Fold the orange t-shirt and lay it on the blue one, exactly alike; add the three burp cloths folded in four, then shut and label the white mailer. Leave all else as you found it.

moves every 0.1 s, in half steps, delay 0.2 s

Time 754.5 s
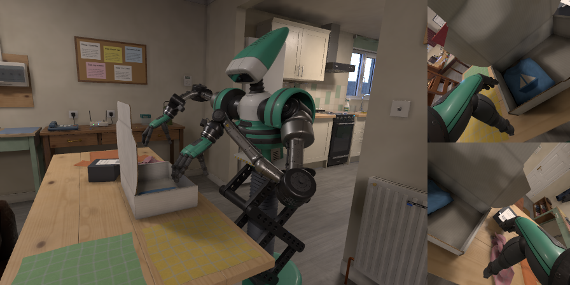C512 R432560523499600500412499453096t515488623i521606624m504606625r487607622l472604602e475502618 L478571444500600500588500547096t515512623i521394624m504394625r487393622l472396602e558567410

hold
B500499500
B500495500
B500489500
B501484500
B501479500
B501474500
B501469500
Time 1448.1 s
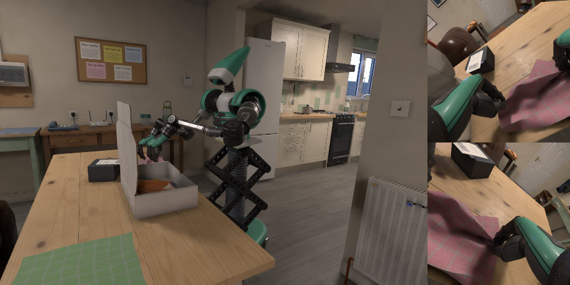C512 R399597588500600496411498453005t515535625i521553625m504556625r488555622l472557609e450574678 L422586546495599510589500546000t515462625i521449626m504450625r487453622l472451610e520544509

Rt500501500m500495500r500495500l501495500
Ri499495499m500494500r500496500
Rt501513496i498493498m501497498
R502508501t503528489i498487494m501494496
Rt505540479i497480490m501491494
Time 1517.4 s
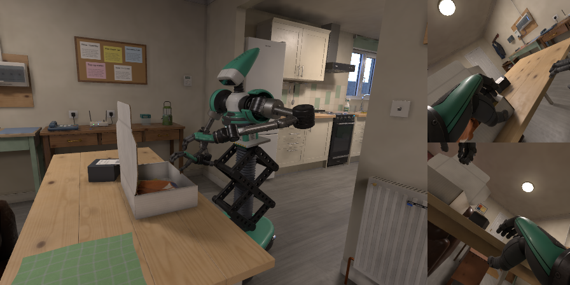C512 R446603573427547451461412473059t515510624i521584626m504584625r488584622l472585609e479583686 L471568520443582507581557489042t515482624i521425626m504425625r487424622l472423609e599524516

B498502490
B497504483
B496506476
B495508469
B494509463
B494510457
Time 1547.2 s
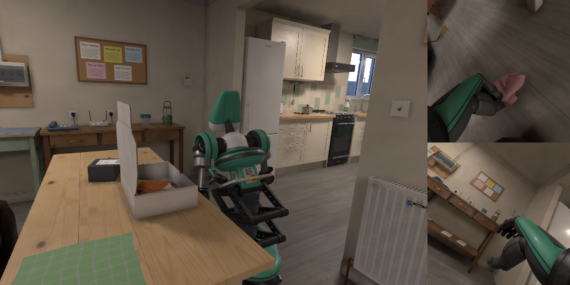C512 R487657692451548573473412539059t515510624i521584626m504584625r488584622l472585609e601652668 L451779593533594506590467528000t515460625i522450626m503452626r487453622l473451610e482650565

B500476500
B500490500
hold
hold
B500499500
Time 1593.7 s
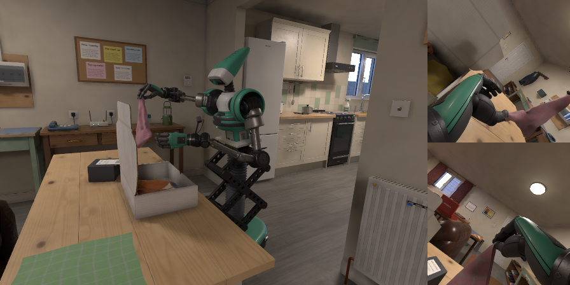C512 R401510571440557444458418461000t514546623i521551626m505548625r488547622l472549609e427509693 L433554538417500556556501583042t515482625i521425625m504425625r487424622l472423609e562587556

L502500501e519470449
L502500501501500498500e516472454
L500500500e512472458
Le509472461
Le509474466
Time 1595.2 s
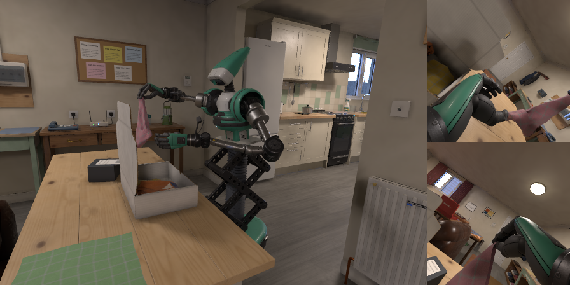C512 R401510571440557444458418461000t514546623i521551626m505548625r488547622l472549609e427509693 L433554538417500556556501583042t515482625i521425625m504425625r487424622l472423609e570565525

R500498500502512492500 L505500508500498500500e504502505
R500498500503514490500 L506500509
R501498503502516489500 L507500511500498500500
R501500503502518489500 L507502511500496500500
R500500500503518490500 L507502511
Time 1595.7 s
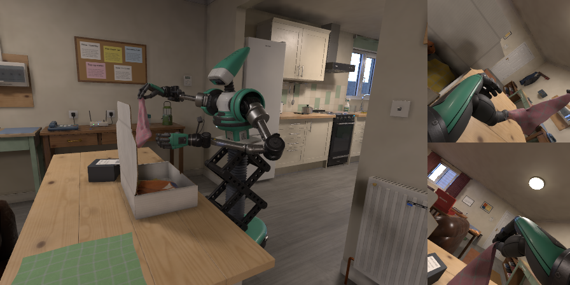C512 R400510571439562450450421463000t514546623i521552626m505548625r488547622l472549609e426507689 L434554540416500555555500584042t515482625i521425625m504425625r487424622l472423609e571563523

R500498500505518489500 L505500510500498500500
R501498503503518488500 L505502510500496500500
R501498503503520488500 L506502513
R499500502504520486500 L507500516500498500500
R499498502504520486500e503484464 L508502514500496500500
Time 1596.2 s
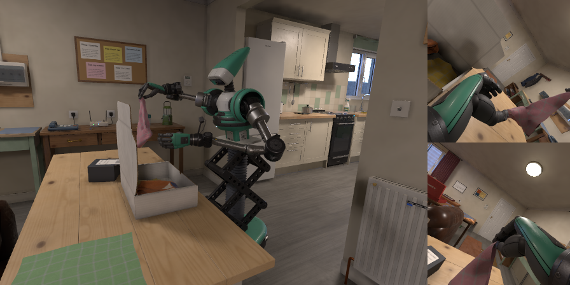C512 R400510572439569462437428471000t514546623i521552626m505548625r488547622l472549609e426504682 L436555542415500552552500585042t515482625i521425625m504425625r487424622l472423609e572566527

R499498502504522486500 L508502514500496500500
R499498502504522486500 L507500516500496500500
R499500502504524486500 L504504516
R499498502504524486500 L504504516500498500500
R497498501504524486500i497475488 L504502516500496500500
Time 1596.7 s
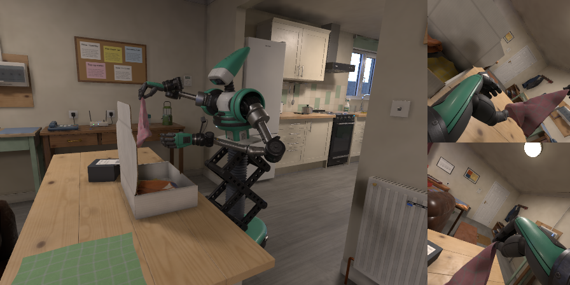C512 R400511573443578476423439483000t514547623i521553626m505548625r488547622l472549609e426501672 L438555546413500549549500587042t515482625i521425625m504425625r487424622l472423609e574569531

R499498502502524485500e508488463 L504502516500496500500
R498498503502524485500 L506502518500496500500
R498498503501524487500 L505502519500496500500
R498500503497526489500e510486471 L502504520500494500500
R497500505494528491500e511478474 L501504517500492500500
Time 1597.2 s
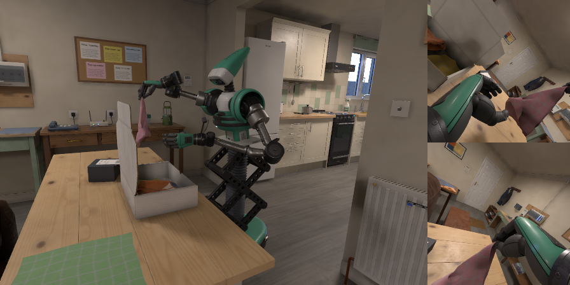C512 R400511574451587490413451500000t515547623i522553626m505548625r488547622l472549609e428498662 L439556550411500546546500589042t515482625i521425625m504425625r487424622l472423609e574572535

R497498505492528493500e516474477 L503502518500492500500e498516522
R500498504491528495500e516476474 L502502520500494500500
R499500506491528495500e517472480 L502504520500494500500
R497500505492526493500e520464482 L502504520502494501500
R497500505492526493500e523462481 L502504520500494500500
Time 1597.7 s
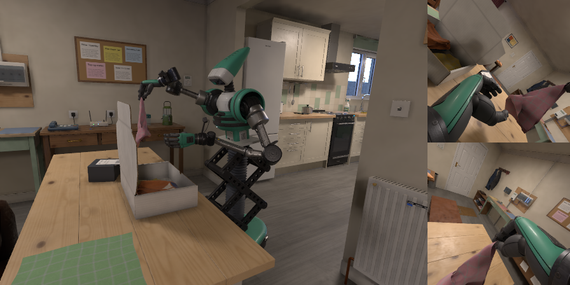C512 R399511576457590497412459525000t515547623i522553627m505548625r488547622l472549609e431493654 L440557555409501540540500591042t515482625i521425625m504425625r487424622l472423609e574577542

R499498506492528493500e525464482 L499502521500492500500
R499498506492526493500e523470481 L499504521500492500500
R497498505492526493500e523474481 L499504521500494500500
R497498505491526495500e523476481 L499504521500494500500
R497498505493524496500e522480483 L499504518500494500500
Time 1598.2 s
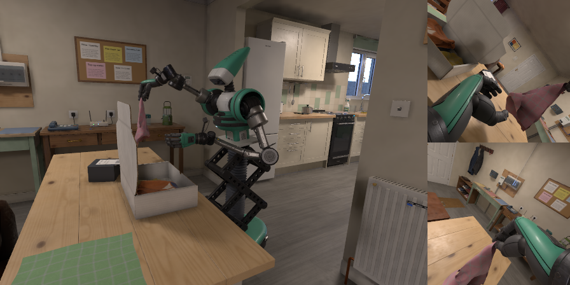C512 R399512577462593501420467550000t515547623i522553627m505548625r488547622l472549609e437484650 L440559561406500534534500594042t515482625i521425625m504425625r487424622l472423609e572582551

R499498506494522494500e520482482 L499502518500494500500
R500500504494522494500e521484480 L499502518500494500500
R498500503494522494500e520488482 L499504518500494500500
R497500505494520494500e517492484 L499504518500496500500
R497498505493520496500e517490487 L497502517500496500500
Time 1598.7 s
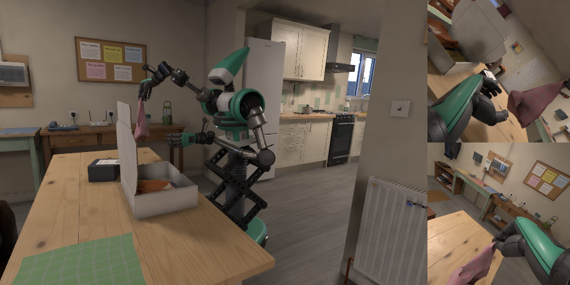C512 R399512579467595502432475569000t515547623i522553627m505548625r488547622l472549609e443479644 L439560565404500528528500596042t515482625i521425625m504425625r487424622l472423609e571585559

R497500505493520496500 L497502517500496500500
R500498504494518494500e515494483 L498502515500494500500
R500500504496516495500 L498504515
R498498503495516497500e515494486 L496502514500496500500
R498502503496516495500 L497502512500496500500
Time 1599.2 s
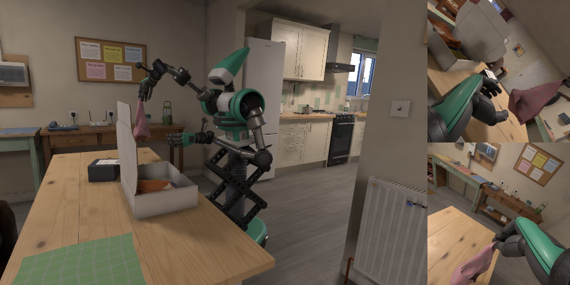C512 R398512580473596502445482581000t515547623i522553627m505548625r488547622l472549609e447477640 L439561570403501524524500597042t515482625i521425625m504425625r487424622l472423609e570587566

R499498502497510498500e511496490 L499502509
hold
R502498501
hold
hold
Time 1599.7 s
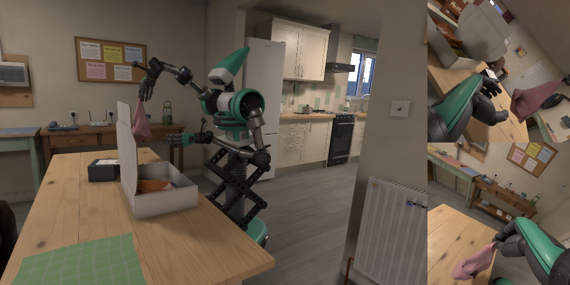C512 R398512581475597502453486587000t515547623i522553627m505548625r488547622l472549609e450476637 L438561572402501521521500598042t515482625i521425625m504425625r487424622l472423609e569587570

hold
hold
hold
hold
hold
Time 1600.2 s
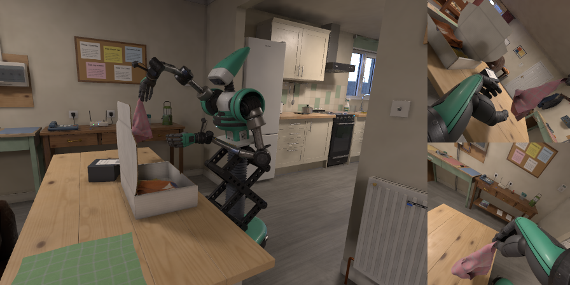C512 R398512581475597502453486587000t515547623i522553627m505548625r488547622l472549609e450476637 L438561572402501521521500598042t515482625i521425625m504425625r487424622l472423609e569587570

hold
hold
hold
hold
hold
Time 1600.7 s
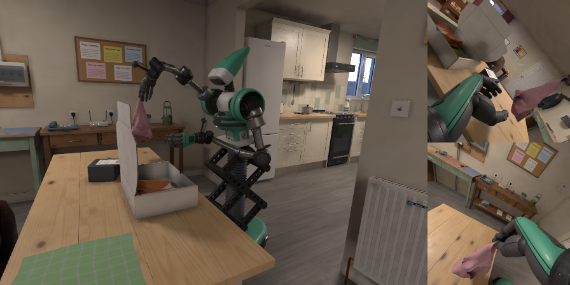C512 R398512581475597502453486587000t515547623i522553627m505548625r488547622l472549609e450476637 L438561572402501521521500598042t515482625i521425625m504425625r487424622l472423609e569587570

hold
hold
hold
hold
hold
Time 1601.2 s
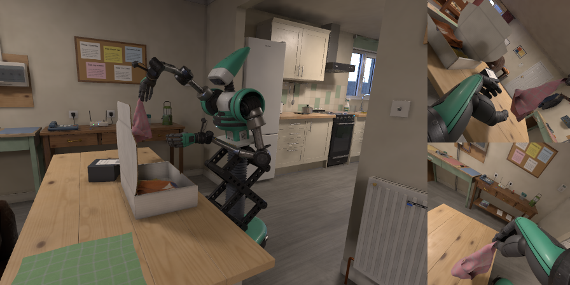C512 R398512581475597502453486587000t515547623i522553627m505548625r488547622l472549609e450476637 L438561572402501521521500598042t515482625i521425625m504425625r487424622l472423609e569587570

hold
L492502502501504503500t500496500i500502500m500503500r500503500l500504500
L484506504502508504500t500495500i500504500m500504500r500505500l500505500
L477508507501512505500i500504500m500504500
L474508508501514505500t500499499i500499500m500499500
L474508508501514505500t500492499i500503500m500501500
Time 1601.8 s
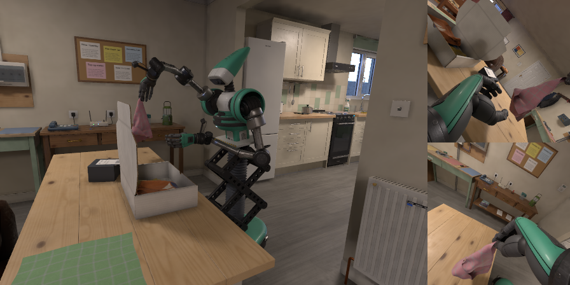C512 R398512581475597502453486587000t515547623i522553627m505548625r488547622l472549609e450476637 L437562573403499524524499597037t515479625i521426625m504427625r487427622l472426609e568588569

L471510508501516505500t500499500i500501500m500502500
L469510509501518505500t500495499i500503500m500502500e478504489
L469508509504518505500t501487496i500508498m500505499e479506504
L470510510504516505500t500502500i500501500m500501500e480506514
L470510510501516505500e478506513
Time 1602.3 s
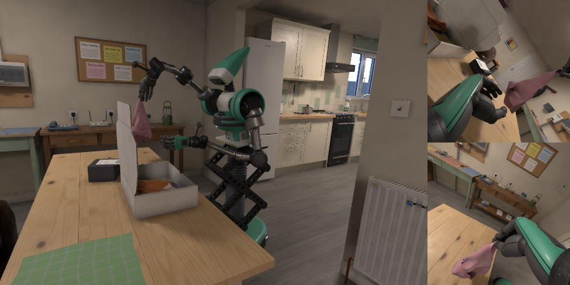C512 R398512581475597502453486587000t515547623i522553627m505548625r488547622l472549609e450476637 L429564576408493538538500592029t515474624i521429625m504429625r487429622l472428609e562588565

L471508508501514505500
L474508508501514505500
L478508505501512505500
L484508504501510503500
L491502504
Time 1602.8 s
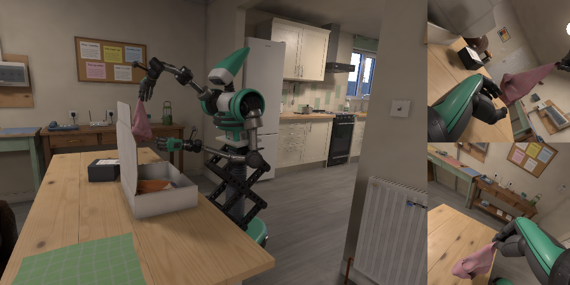C512 R398512581475597502453486587000t515547623i522553627m505548625r488547622l472549609e450476637 L421567579415487551552500586030t515475624i521431625m504431625r487429622l472428609e556590567

L496500502500502500500
L500500500
hold
hold
hold
L495500504
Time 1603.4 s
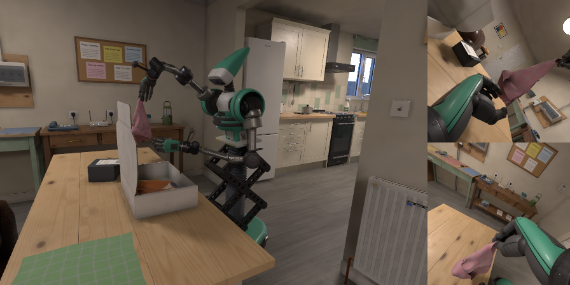C512 R398512581475597502453486587000t515547623i522553627m505548625r488547622l472549609e450476637 L419568580418486555556500583030t515476624i521431625m504431625r487429622l472428609e554590566

L489500507
L483498509
L480498509
L479500511
L479500511
L481498512
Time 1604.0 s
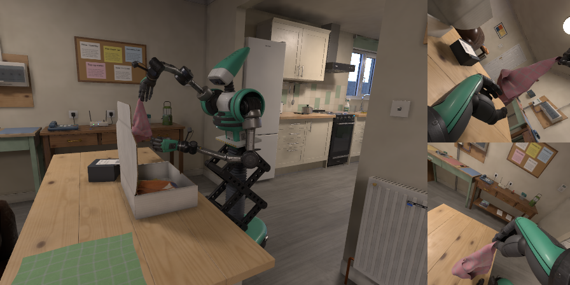C512 R398512581475597502453486587000t515547623i522553627m505548625r488547622l472549609e450476637 L415568581418486555556500583030t515476624i521431625m504431625r487429622l472428609e550590568

L482498510
L483500509
L487500506
L493500503
hold
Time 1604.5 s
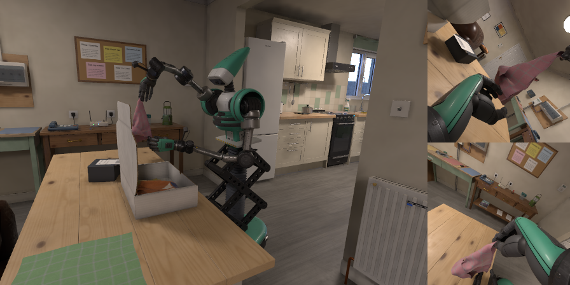C512 R398512581475597502453486587000t515547623i522553627m505548625r488547622l472549609e450476637 L410568584418486555556500583030t515476624i521431625m504431625r487429622l472428609e545591570

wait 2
Lt500497500i500503500m500503500r500504500l500504500
Lt500496500i500504500m500504500r500505500l500505500
Lr500505500l500505500
Lt500497500i500504500m500504500r500505500l501505500
Lt500497500i500504500m500504500r500505500l501505500
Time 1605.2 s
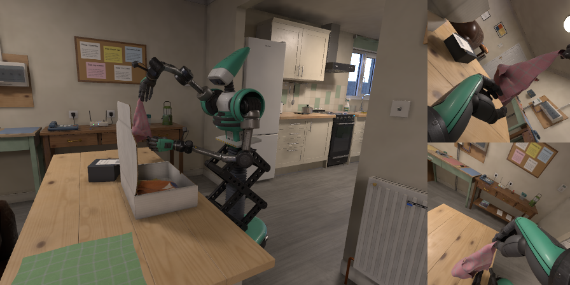C512 R398512581475597502453486587000t515547623i522553627m505548625r488547622l472549609e450476637 L409568585418486555555500583024t515473624i521434625m504433625r487433622l472431609e544591571

Li500504500m500504500r500505500l500505500
Lt500497500i500504500m500504500r500505500l500505500
Lt500497500i500504500m500504500r500505500l500505500
Lt500497500i500504500m500504500r500505500l500505500
Lt499497500i500504500m500504500r500505500l500505500
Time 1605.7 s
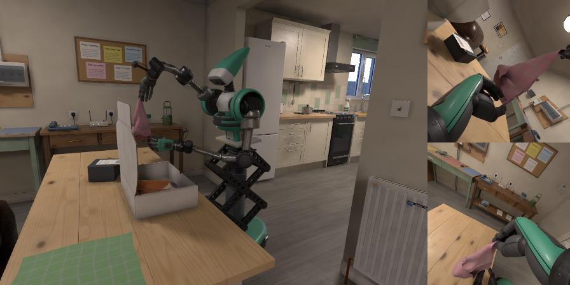C512 R398512581475597502453486587000t515547623i522553627m505548625r488547622l472549609e450476637 L409568585418486555555500583015t515469624i521439625m504439625r487440622l472439609e544591571

Lt499496500i500504500m500504500r500505500l500505500
Li500505500m500504500r500505500l500505500
Lt500496500i500505500m500504500l500503500
Lt500496500i500505500m500504500
Lt500496500i500505499m500504500r500505500l500504500
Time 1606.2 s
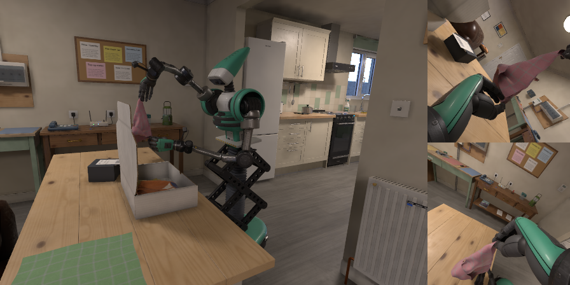C512 R398512581475597502453486587000t515547623i522553627m505548625r488547622l472549609e450476637 L409568585418486555555500583005t515465624i521445625m504445625r487447622l472446609e544591571

Lt500496500i500505499m500505500
Lt500495500i500505499m500505500
Lt500494500m500504500
Lt500493500
Lt500492499
